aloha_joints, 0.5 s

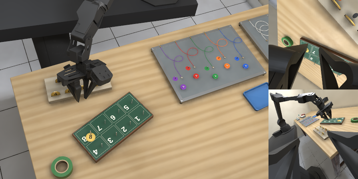R joints 27 0 148 123 58 33, 311 -180 187, 28 94 -20, 95 -30 -10, 66. L joints 42 41 66 -13 50 79, 536 91 90, 41 -12 -91, -43 85 -31, 27. Camera 1064 86 960, -51 16 -84, 23 97 5
[0.732, 0.721, 1.159, -0.235, 0.873, 1.371, 0.41, 0.466, -0.007, 2.584, 2.143, 1.021, 0.577, 1.00]

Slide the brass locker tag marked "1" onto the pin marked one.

[0.694, 0.686, 1.204, -0.048, 0.885, 1.545, 0.41, 0.466, -0.007, 2.584, 2.143, 1.021, 0.577, 1.00]
